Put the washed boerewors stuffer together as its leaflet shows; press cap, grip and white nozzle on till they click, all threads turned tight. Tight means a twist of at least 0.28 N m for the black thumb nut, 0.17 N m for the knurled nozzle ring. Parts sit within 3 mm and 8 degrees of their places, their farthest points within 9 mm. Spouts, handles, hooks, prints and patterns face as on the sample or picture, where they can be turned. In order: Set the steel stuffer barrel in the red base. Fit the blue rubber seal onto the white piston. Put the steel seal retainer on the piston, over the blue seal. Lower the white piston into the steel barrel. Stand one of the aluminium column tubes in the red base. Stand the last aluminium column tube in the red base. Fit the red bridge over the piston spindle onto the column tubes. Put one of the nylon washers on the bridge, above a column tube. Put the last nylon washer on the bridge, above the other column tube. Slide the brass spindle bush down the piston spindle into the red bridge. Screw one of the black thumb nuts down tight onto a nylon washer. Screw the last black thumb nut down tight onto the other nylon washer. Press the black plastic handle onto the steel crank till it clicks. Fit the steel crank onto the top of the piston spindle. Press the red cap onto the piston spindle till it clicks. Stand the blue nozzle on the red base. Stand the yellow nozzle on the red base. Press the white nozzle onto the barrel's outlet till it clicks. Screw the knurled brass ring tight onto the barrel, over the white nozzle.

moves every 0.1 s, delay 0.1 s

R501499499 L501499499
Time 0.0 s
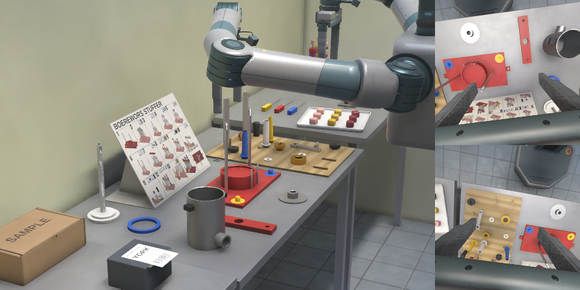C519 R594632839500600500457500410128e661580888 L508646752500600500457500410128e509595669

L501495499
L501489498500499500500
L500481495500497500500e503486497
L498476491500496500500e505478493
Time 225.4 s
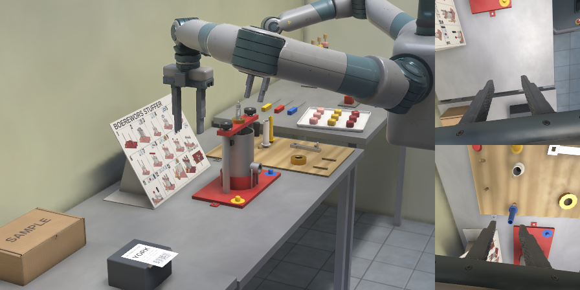C519 R533673873475596486577511437048e632587884 L481650705500600500589500454057e523580630

R508517568494523506500e518523510
R508517568494523506500
R508517568494524506500
R507517567494524506500
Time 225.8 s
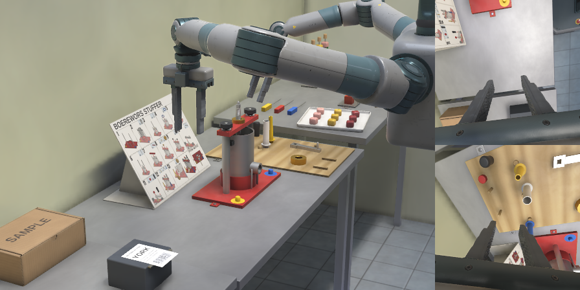C519 R535679896465593487557510418048e640595888 L481650705500600500589500454057e523580630

R507519566494524506500
R506525560494524506500
R506533552494524505500
R504541539494522505500
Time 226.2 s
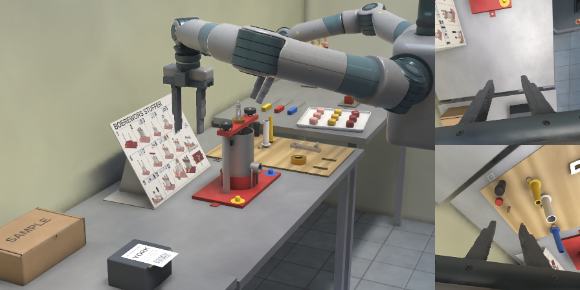C519 R537687918456590491532506405048e642603890 L481649705500600500589500454057e523580630

R503546526495520505500
R502541514497515504500
R501531506498510503500
R501517502
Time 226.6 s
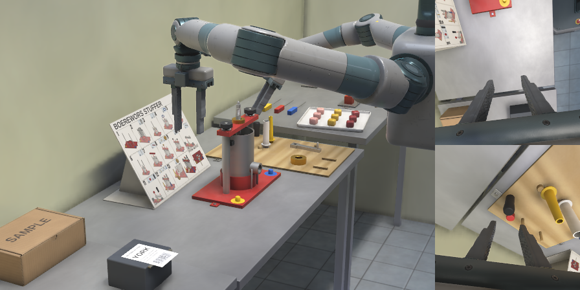C519 R538701927451587495511501401048e641612890 L481650705500600500589500454057e523580630

hold
R501501499500501500500
hold
hold
hold
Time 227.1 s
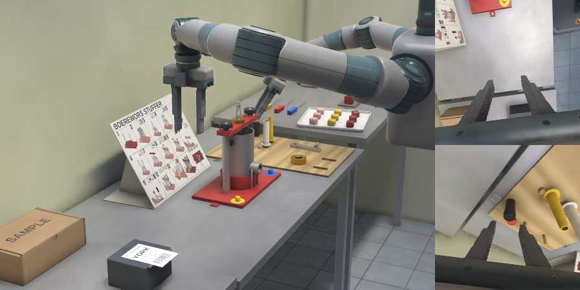C519 R538704927450587496507500400048e641615890 L481649705500600500589500454057e523580630

hold
R500498498
R500498497
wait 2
R501498499
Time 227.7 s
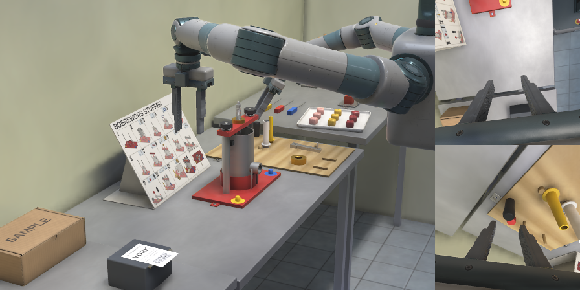C519 R538704926450587496508500400048e641615890 L481650705500600500589500454057e523580630

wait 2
R501503499
R501508499
R501517499
R500524499
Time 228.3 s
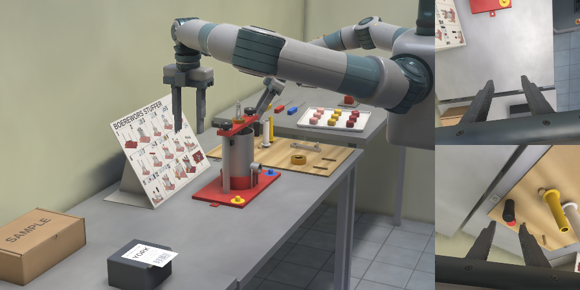C519 R538706927450587496507500400048e641615890 L481649705500600500589500454057e523580630

R501527499
R500524500
R501517499
R501511499
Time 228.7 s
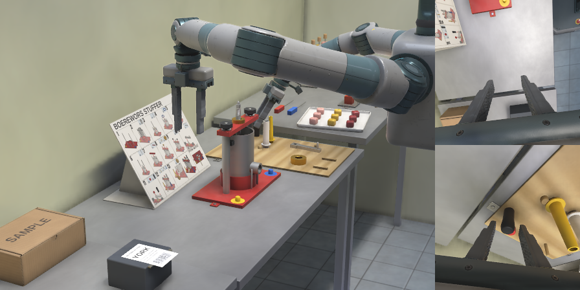C519 R538715927450587496508500400048e639620889 L481650705500600500589500454057e523580630

R501505499
R501502499
hold
R501499499500500500460
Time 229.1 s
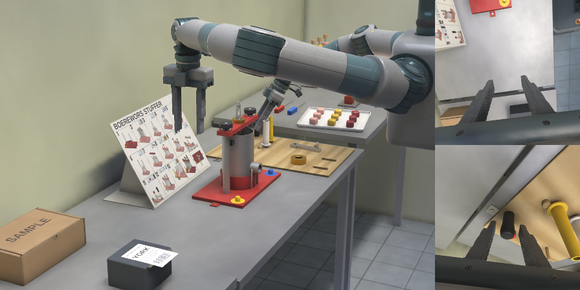C519 R538717927450587496507500400048e638622889 L481649705500600500589500454057e523580630

R501499499500500500460
R501499499500500500460
R501499499500500500490
R501499499500500500490
R501499499500500500490
hold
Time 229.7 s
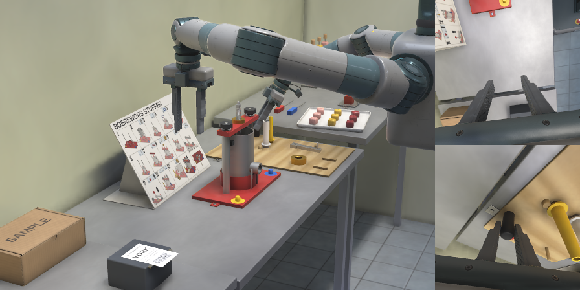C519 R538717927450586496508500400028e638623889 L481650705500600500589500454057e523580630

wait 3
R501492499500499500500
R501483498500497500500
R502467497501493500500
R504452495500489500500
R509440490500484500500
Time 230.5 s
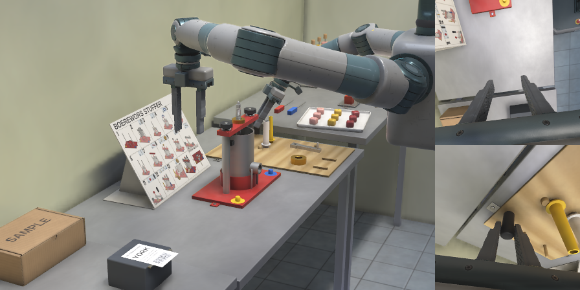C519 R538713926450587495511500401028e639620889 L481650705500600500589500454057e523580630

R516436483500480500500e516471504 Le498501503
R525442475500477500500
R534451467500476500500
R542464460499475500500
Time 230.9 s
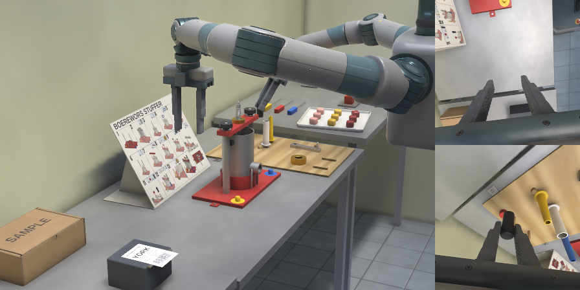C519 R542694922452587485530501405028e646611891 L481649705500600500589500454057e523580630

R549476455499475500500
R553487451499475500500
R556495449499476500500
R558501448499476499500
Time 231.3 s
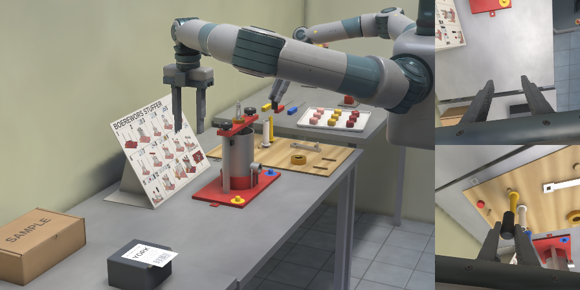C519 R556684909458587473555501417028e661607893 L481649705500600500589500454057e523580630

R558503448499477499500
R558505448499476500500
R557507449499477500500e539505495
R552515454499477500500e529505496
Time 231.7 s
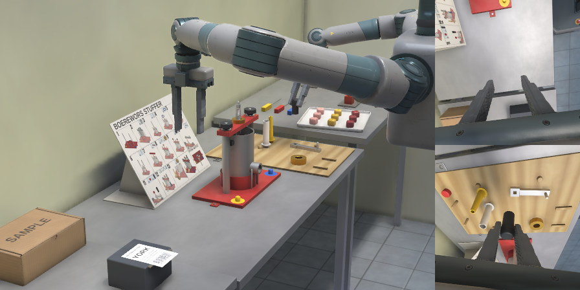C519 R575685892467587463575501434028e678609892 L481649705500600500589500454057e523580630

R544524461500478499500
R533536471500480499500
R522543480500483499500
R513540489499487500500
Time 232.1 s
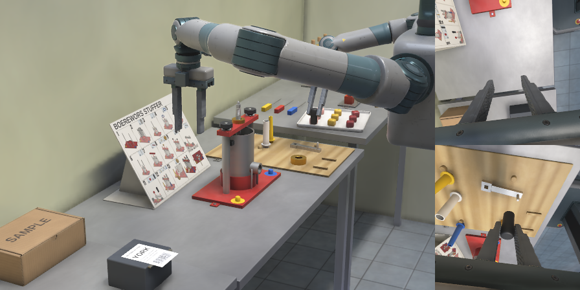C519 R590692879477587456589501455028e686611891 L481649705500600500589500454057e523580631

R506530494500492500500
R503517498500496500500
hold
hold
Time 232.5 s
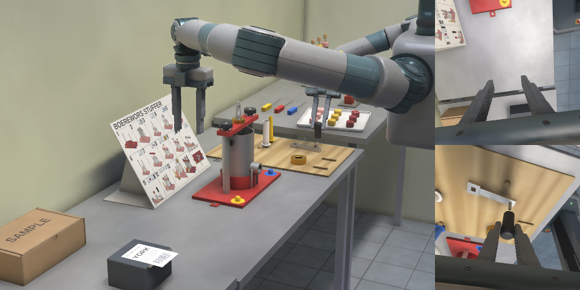C519 R593703876483586453594500466028e683613891 L481650705500600500589500454057e523580631

hold
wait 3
R501500499
R501501499
R500503499
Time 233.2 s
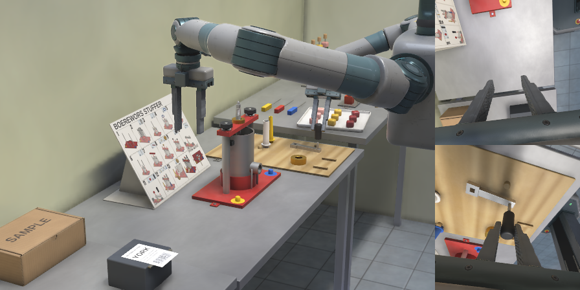C519 R593704876483587453594500467028e682613891 L481649705500600500589500454057e523580630

R500504499
R500505499
R501506499
R501506499
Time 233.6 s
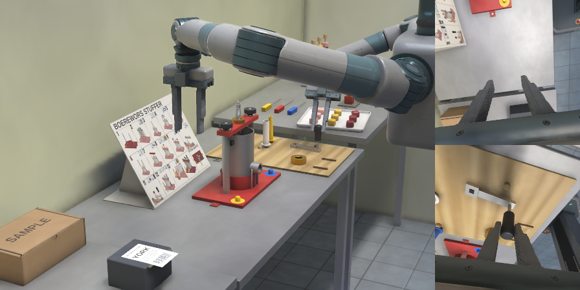C519 R593706876483587453594500467028e682614892 L481649705500600500589500454057e523580630

R501506499
R501506499
R501506499
R500506499
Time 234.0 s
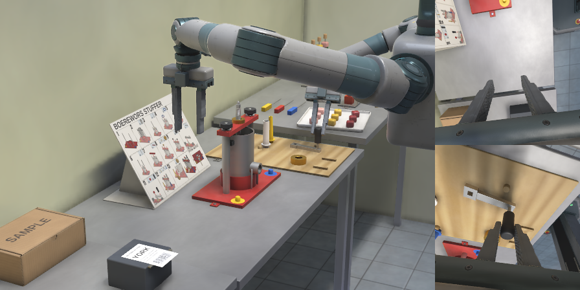C519 R593708876483587453594500466028e681614892 L481649705500600500589500454057e523580630

R500506499501500501500
R500506499
R501506499
R501506499500500500500
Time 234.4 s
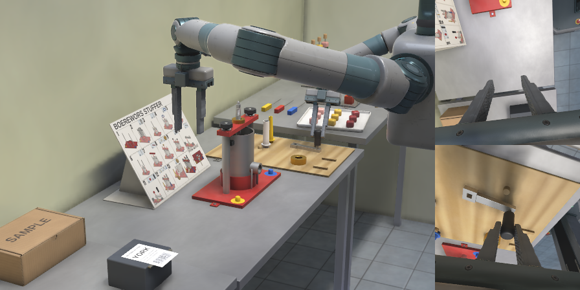C519 R593710876483587453594501466028e680615892 L481650705500600500589500454057e523580630

R501506499
R500506499
R500506500
R501506500
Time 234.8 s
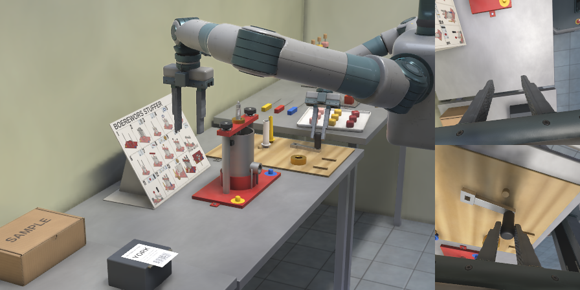C519 R593713876483587453594500467028e680616892 L481649705500600500589500454057e523580630

R501506499
R501508499
R501510499
R501512499
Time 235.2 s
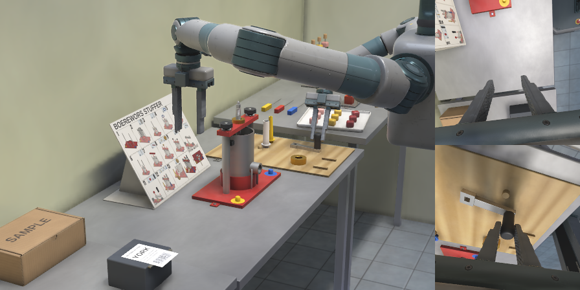C519 R593713876482586453594501466028e679616892 L481649705500600500589500454057e523580631

R501515499
R501517499
R501518499
R500501500500500500500
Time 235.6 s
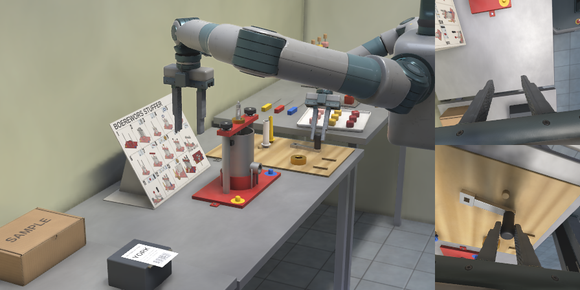C519 R593714876483586453594501467028e678616892 L481649705500600501589500454057e523580631

hold
hold
hold
hold
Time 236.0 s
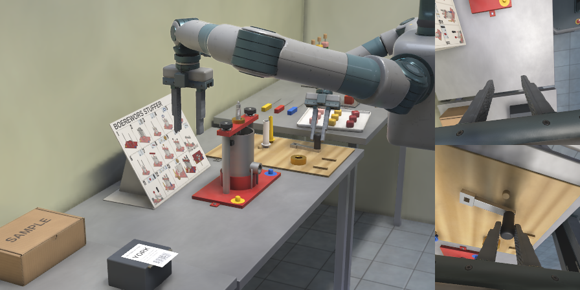C519 R593714876483586452594501467028e679616892 L481650705500600500589500454057e523580631

hold
R501499499
hold
hold
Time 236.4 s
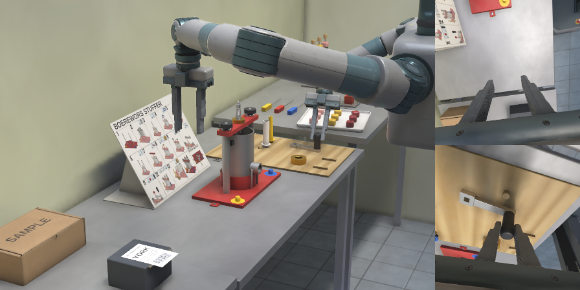C519 R593714876483586452594501467028e679616892 L481649705500600500589500454057e523580631

hold
hold
L501500499
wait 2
R501499499500500500513
hold
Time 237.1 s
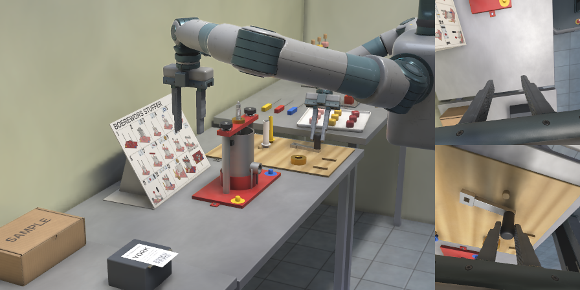C519 R593714876483586452594501467031e679616892 L481650705500600500589500454057e523580630

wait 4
R500499500501500500500
hold
hold
hold
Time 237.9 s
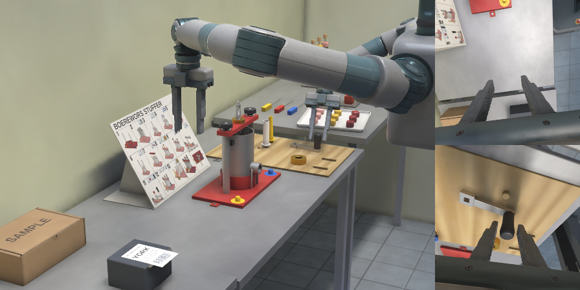C519 R593714876483586453594501467041e679616892 L481650705500600500589500454057e523580631

R501494499502497500500
R501488499503493501500
R502477499506487502500
R502470500507483502500
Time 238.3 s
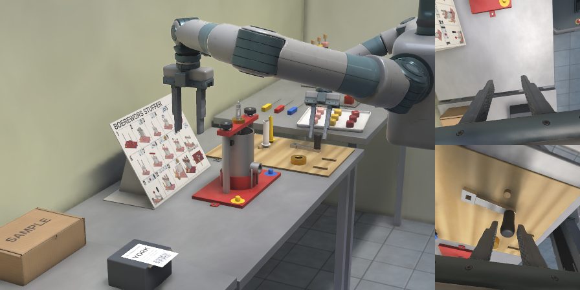C519 R593712876484587454596502471041e679616892 L481650705500600500589500454057e523580630

R501466501509480502500
R500467502509479502497
R498469503510478503500
R497472504509478503500
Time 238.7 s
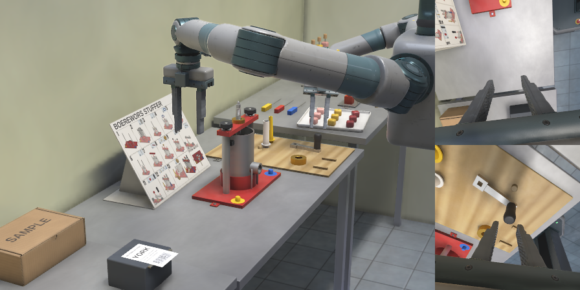C519 R593701877491591460600506493038e680613892 L481650705500600500589500454057e523580631

R495476504509477503500
R493480505509477503500
R491485506510477503500
R489490507510478503500e480490501
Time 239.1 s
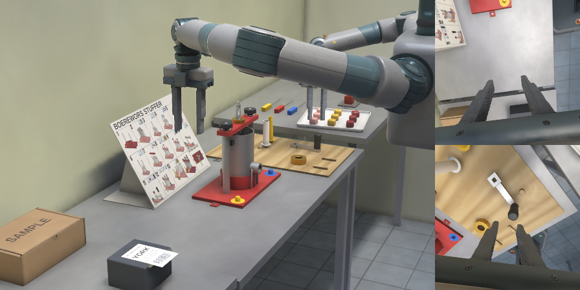C519 R591694879497595469597510520038e677610892 L481650705500600500589500454057e523580631

R487496508510478503500
R487503508510478503500
R487509508510478503500
R489515507509478503500
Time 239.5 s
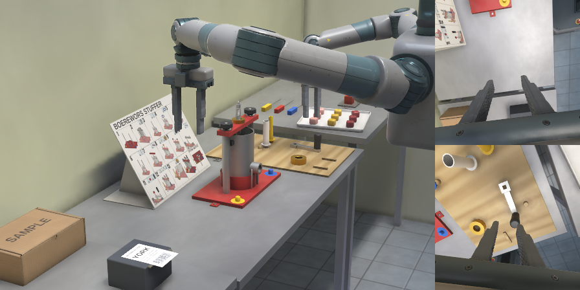C519 R587693882501598480589509545038e671607893 L481650705500600500589500454057e523580631

R491521506509478503500
R493526505510478503500
R495530504510478503500
R497533503509479503500 L501499499
